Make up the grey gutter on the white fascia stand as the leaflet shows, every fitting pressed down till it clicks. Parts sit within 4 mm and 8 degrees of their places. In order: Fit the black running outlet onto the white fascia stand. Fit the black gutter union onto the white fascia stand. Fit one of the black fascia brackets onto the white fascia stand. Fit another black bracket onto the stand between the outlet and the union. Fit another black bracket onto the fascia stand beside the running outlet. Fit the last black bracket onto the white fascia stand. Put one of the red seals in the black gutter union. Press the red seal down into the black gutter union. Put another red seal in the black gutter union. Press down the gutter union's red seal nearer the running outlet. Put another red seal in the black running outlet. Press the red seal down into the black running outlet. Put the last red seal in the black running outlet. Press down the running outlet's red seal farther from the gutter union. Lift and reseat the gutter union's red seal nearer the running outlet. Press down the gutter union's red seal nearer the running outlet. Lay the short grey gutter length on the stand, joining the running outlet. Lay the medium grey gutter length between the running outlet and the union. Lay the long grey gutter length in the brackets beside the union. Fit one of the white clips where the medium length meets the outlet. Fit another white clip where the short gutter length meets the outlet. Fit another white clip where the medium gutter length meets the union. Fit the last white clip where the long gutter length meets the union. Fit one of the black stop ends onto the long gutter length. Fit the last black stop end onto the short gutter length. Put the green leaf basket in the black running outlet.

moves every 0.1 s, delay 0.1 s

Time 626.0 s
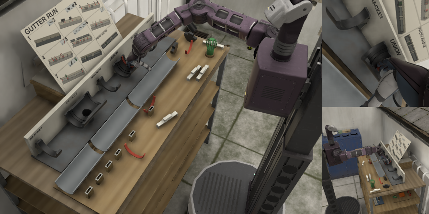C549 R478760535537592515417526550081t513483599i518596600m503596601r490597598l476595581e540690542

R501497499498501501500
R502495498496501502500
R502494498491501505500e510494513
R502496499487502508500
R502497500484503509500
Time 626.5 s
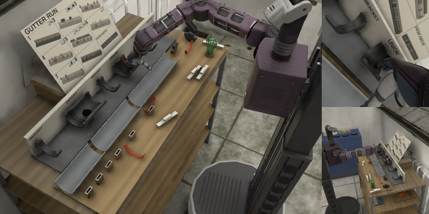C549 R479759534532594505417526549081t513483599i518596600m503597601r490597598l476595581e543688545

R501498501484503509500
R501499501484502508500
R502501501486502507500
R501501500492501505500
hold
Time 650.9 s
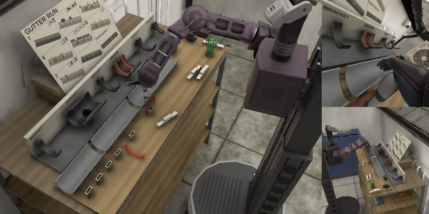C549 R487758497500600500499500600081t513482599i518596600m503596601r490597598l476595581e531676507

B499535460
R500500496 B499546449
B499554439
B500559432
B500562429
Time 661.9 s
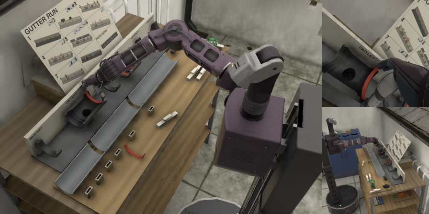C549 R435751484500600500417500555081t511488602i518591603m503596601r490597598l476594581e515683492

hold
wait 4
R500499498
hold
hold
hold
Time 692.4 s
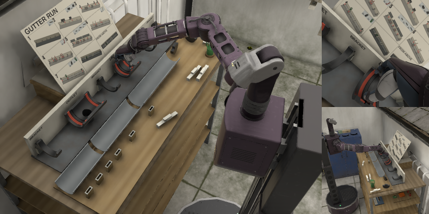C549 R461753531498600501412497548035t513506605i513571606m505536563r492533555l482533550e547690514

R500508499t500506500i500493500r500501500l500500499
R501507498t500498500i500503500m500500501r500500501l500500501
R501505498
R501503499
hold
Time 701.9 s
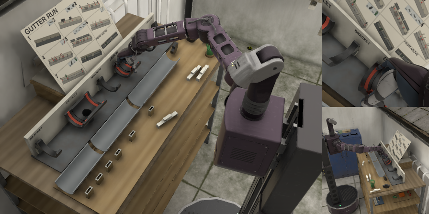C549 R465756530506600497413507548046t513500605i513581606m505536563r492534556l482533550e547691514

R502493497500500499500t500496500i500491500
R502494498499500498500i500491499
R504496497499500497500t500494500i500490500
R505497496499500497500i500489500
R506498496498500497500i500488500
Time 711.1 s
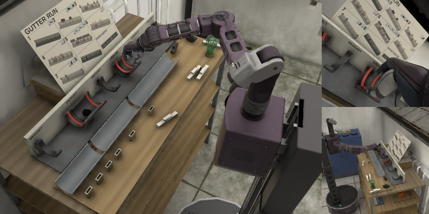C549 R469742527496600499415497553018t512518604i512561605m506536562r492534555l482533550e557687516

R495492502492494488500
R497495499
R499498498499499498500
R501499499
hold
R501499499500500500500
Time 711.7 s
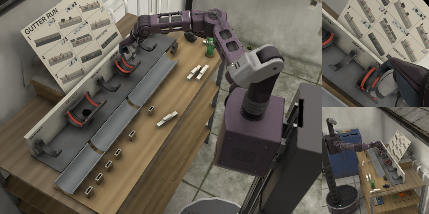C549 R467740528507599492413510548018t512518604i512561605m506537562r492534555l482533550e552685515

Rt500494501i500508500m499501504r500500501
Rt500478500i500524497m498510520r499501513l500499506
Rt499463494i501538491m497539534r497521536l499504524
Rt499462488i504538486m497565525r496556538l495533537
Rt499471486i505526487m500563507r499572519l491567519
Rt501485488r501553499l491566497
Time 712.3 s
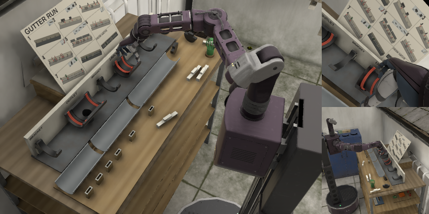C549 R468740528508599492413510548081t512484601i513597598m502571597r489553591l481538575e552685515

Rl495540482
Rt501498497r500511494l501512489
R500500498t500502502i501494505m500494505r500498504l504495504
R501502497500500499500t500510509i501488509m500488509r500491508l504495505
R502504497499500498500t500511509i500488509m500488509r500489508l502496504
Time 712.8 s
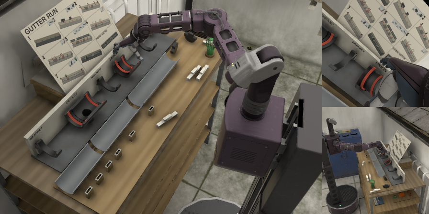C549 R468740528508599492413511548081t512470591i518607593m504607594r490606592l475599577e551685515

R503508495498500497500t500510507i500495504m500495504l501497503
R504512494497500495500t500504503m499500500
R505514493497500494500t500505501i500494502m500497500
R505514493497500494500t500496497i500497501m500498501
R505514493497500495500t500501500
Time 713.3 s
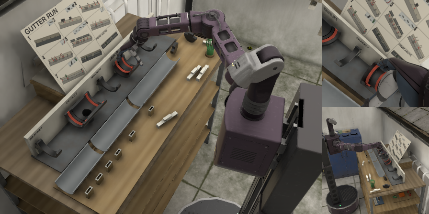C549 R470746525516598487414520547081t513483599i518596600m503597600r490597598l477595581e549687514

R504514493497499495500t500511504i500495502m500498501
R504514495t500500501i500501500m500500501e496501499
R504515496t500504502i500499501m500498501
R503512497t501516504i500492503m500494502
R502509498t500498499i500502500m500501500
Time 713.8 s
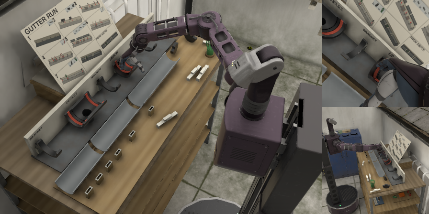C549 R471753523521596484415526546081t512485601i518594601m503596602r490597598l477595581e548688514

R501505499i500504498
R500503499
Rm500501499
hold
R501499499
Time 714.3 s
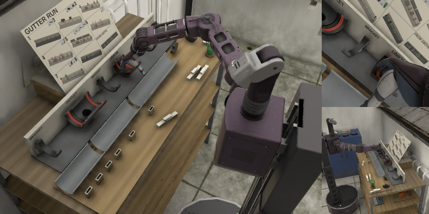C549 R472756523521597484415526546081t512483600i518596600m503597602r490597598l477595581e547689514

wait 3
R501500498
R502502498
R502503498
R502504499
R502506499
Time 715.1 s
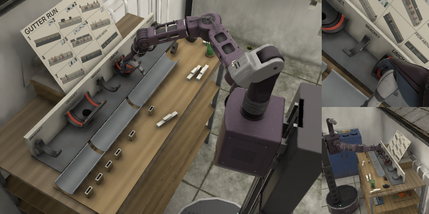C549 R472757523521597485415526546081t512483600i518596600m503597601r490597598l477595581e548690514

R502507499
R502509499m500500501
R502510499
Rm500500502
hold
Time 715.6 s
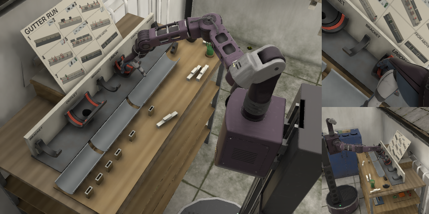C549 R472758523519597486414523546081t512483600i518596600m504597600r490597598l477595581e548690514

R501508499m500499503
hold
hold
R502509499
R502511499m499499502
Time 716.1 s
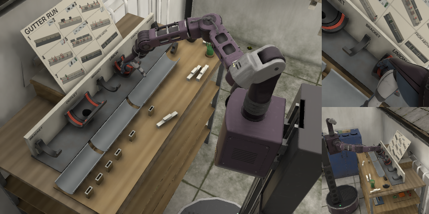C549 R472758523518597486414523546081t512483600i518596600m504597601r490597598l477595581e548690514

R502513499
R502513499m499498502
R502513499
R502514499
R502514499m500497502
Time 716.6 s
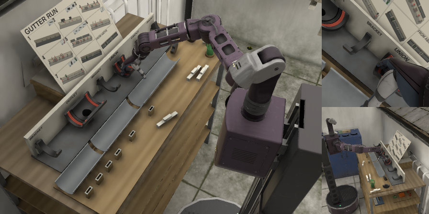C549 R472761523518597486414522546081t512483600i518596600m503598601r490597598l477595581e548691514

R503515499
R503515499
hold
hold
R501502499
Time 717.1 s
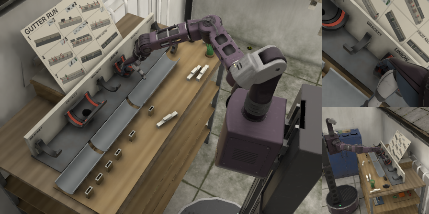C549 R472761523516598487414520547081t512483600i518596600m503597600r490597598l477595581e548692514

R500490500
R499479499
R498470495m500499500
R496469483500501500500m500501499e499484498
R491471471m500502498
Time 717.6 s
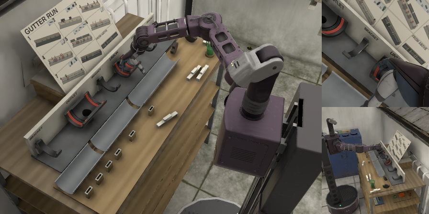C549 R471751520520597485415525546081t512483600i518596600m503595603r490597598l477595581e548687514

R486474461501500501500
R484478456502500502500
R483482453502500502500
R483484451501500503500e478486488
R482486450501500503500
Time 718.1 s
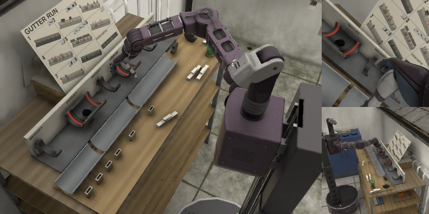C549 R463740500517598487414521547081t512483600i518596600m503597601r490597598l477595581e543682511

R482488451502500503500
R483490450502500502500
R483491450502500502500
R482493450502500503500e471489475
R482494450502500503500e470490472
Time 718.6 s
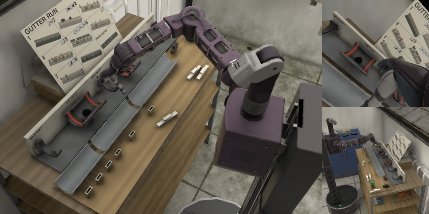C549 R452734472512599491414514548081t512483600i518596600m503597601r490597598l477595581e525674499

R483496449502500503500e471492470
R483498449502500503500
R482500450502500503500
R482502450502500503500
R482504450502499503500e474502460
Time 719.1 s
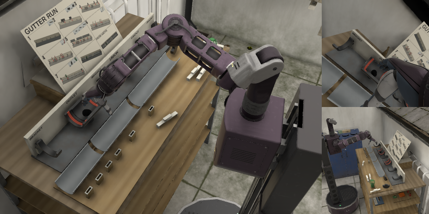C549 R443734448507600495413509549081t512483600i518596600m503597601r490597598l477595581e512672484

R483507451502500503500e476504458
R483512451501500503500e478510458
R484516452501500503500e480515457
R485522455502500503500
R486529459502500503500e485533463
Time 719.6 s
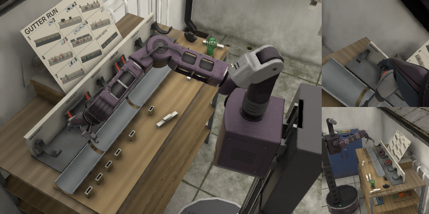C549 R433742420502600499413503549081t512483600i518596600m503597601r490597598l477595581e498679457

R489536467e488545472
R492539477501500502500e493550481
R496535487e498542488
R499526495e501529496
R501514498
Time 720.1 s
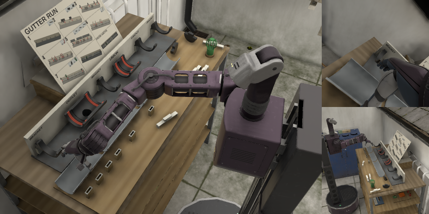C549 R428759409500600500413500549081t512483600i518596600m503597601r490597598l477595581e494697447

hold
R501500500
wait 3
R501499500
hold
R501500500
R501500500
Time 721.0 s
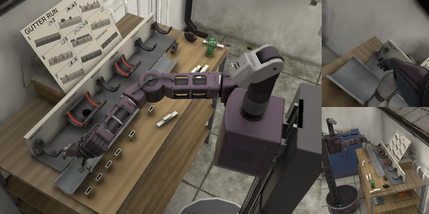C549 R428761409500600500413500549081t512483600i518596600m503597601r490597598l477595581e494701447

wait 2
R502506499e501509501
R502513500e501517500
R501515500e501518498
R501513500e501514498
R501508499
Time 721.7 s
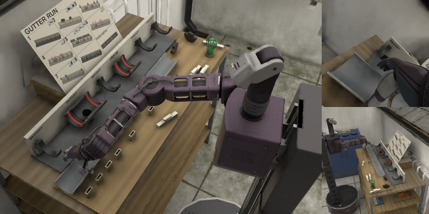C549 R429765410500600500413500549081t512483600i518596600m503597601r490597598l477595581e495707447

hold
hold
hold
Rt500511505i500490505m500488504r500488504l500487508
R501500499
Rt500512504i500490504m500489503r500490503
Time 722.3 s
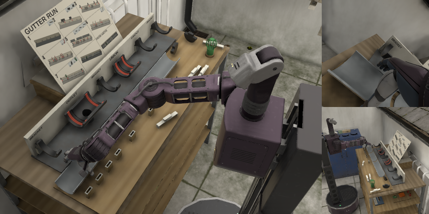C549 R429767409500600500413500549081t512484601i518594601m503595602r490595599l477592583e495708447

Rt501500500m500497501r500495501l500498501
R501500500t500504501i500501500m500498501
Rt500513503i500498501m500497501
Rt500522503i500494501m500494500l500501500
Rt500520503i500492502r500496501
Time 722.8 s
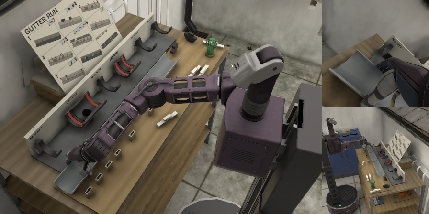C549 R429768409500600500413500549081t512492604i518588604m503585606r490585602l477583588e495709447

Rt500523503i500487504m500489500r500495501l500496502
R500498500
R500486499m500489500
R500471500t500524503m500491500
R498457505
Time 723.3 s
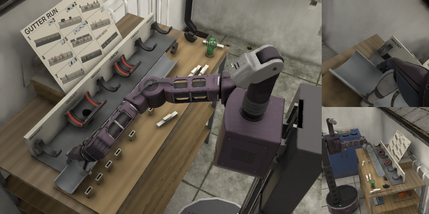C549 R429764409500600500413500549080t512492604i518586605m503583606r490584602l476580590e495705448

R494451513
R486454523
R481463533
R476474540
R474485544
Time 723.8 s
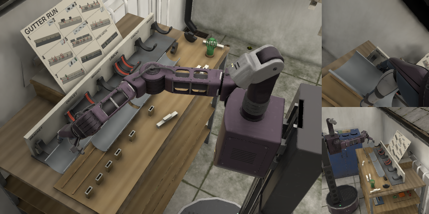C549 R423743419500600500413500549080t513492604i518586605m503583606r490584602l476580590e495696453

R475499543
R477511539e499503497
R484520526t499524503i499489503
R492521512
R498515503
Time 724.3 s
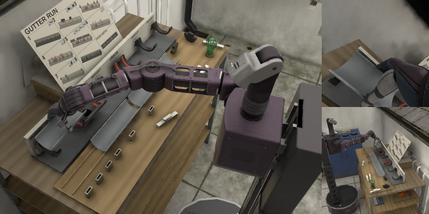C549 R410746440500600500413501549080t512492604i518587605m503583606r490584602l476580590e495698453

hold
R502500499
hold
hold
R501500500497500502500
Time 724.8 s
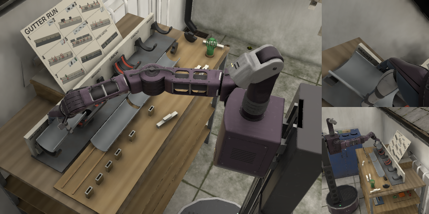C549 R410748441500600500413500549080t512492604i518587605m503583606r489584602l476580590e495699453

R501501500494500503500
R501501500495500503500
R501501500
R501505499
R501508499
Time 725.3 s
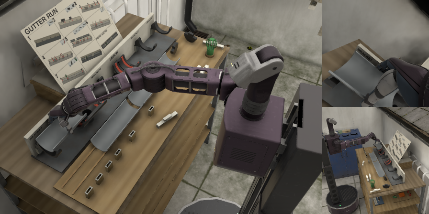C549 R410749441496600494413500549080t512492604i518587605m503583606r489584602l476580590e496700457

R501510499
R502511499
R502510499
R501508499
R500505499
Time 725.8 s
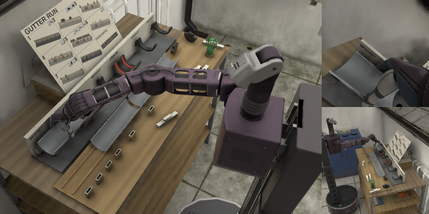C549 R410755441496600494413500549080t512492604i518587605m503583606r489584602l476580590e496703457

hold
R501500499
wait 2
R501501499t500512503i499495502m501496500r500499500
Rt499500500i500501500m500499500r500499500
Rt500498499i500502499m500502500r500502500l500502499
R501498499t500497499i500504498m500504500r500503500l500504498
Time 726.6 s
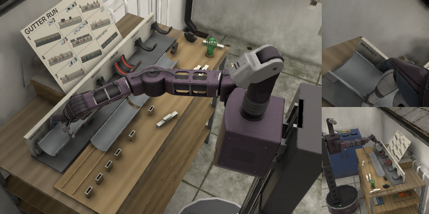C549 R410756441496600494413500549081t511491603i517587605m503583606r489584602l476580590e496704456

R501485499t500492496i500508495m500511497r500510497l499511494
R503470500t501494497i500507497m500510497r500510497l500509494
R513460505t501497498i500503498r500507498l501506496e505475525
R525458512500500499500l500504497e511471538
R537465519501500499500e518470547
